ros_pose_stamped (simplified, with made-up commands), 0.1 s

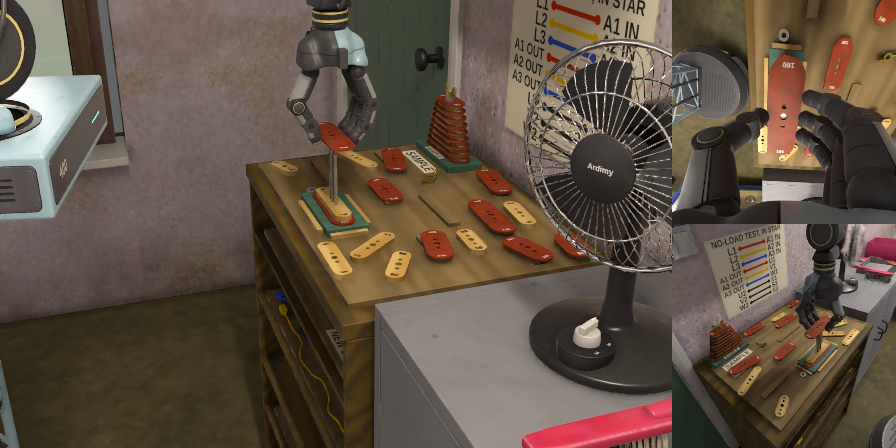R 527 361 178, 0 1 -100, 96 26 1, 39, tips 0 -33 176, 30 31 178, 0 30 178, -30 29 177. Camera 443 -1026 642, 6 90 -42, 100 -7 -1
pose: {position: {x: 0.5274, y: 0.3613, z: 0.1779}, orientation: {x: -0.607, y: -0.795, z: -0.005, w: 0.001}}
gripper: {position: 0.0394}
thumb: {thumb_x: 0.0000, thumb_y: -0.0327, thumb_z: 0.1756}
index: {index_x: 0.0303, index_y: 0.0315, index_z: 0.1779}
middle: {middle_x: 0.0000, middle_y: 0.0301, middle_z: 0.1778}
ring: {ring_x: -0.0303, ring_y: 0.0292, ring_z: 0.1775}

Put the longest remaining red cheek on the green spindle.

pose: {position: {x: 0.5275, y: 0.3616, z: 0.1716}, orientation: {x: -0.607, y: -0.795, z: -0.005, w: 0.002}}
gripper: {position: 0.0245}
thumb: {thumb_x: 0.0000, thumb_y: -0.0260, thumb_z: 0.1742}
index: {index_x: 0.0303, index_y: 0.0284, index_z: 0.1773}
middle: {middle_x: 0.0000, middle_y: 0.0261, middle_z: 0.1768}
ring: {ring_x: -0.0303, ring_y: 0.0267, ring_z: 0.1772}
